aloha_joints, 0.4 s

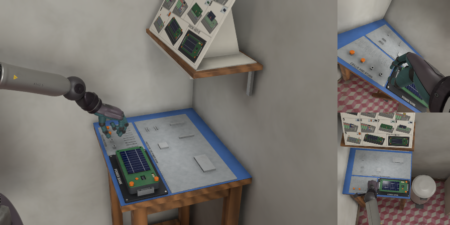R joints -75 22 -66 107 4 28 26, 538 122 73, 4 -1 -100, 98 -21 5, 24, tips 15 28 125, 23 66 126, 7 66 126, -10 40 66, -21 39 59. Torso joints 485. Base. Camera -9 -928 771, 53 71 -47, 80 -60 0
[-1.302, 0.390, -1.149, 1.863, 0.078, 0.483, 0.453, 0.25, 0.015, 0.028, 0.125, 0.023, 0.066, 0.126, 0.007, 0.066, 0.126, -0.010, 0.040, 0.066, -0.021, 0.039, 0.059, 0.485, 0.000, 0.000, 0.000]

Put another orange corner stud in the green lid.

[-1.306, 0.663, -1.085, 1.642, 0.172, 0.608, 0.680, 0.25, 0.015, 0.027, 0.125, 0.023, 0.066, 0.126, 0.007, 0.067, 0.126, -0.010, 0.040, 0.065, -0.021, 0.039, 0.060, 0.485, 0.000, 0.000, 0.000]
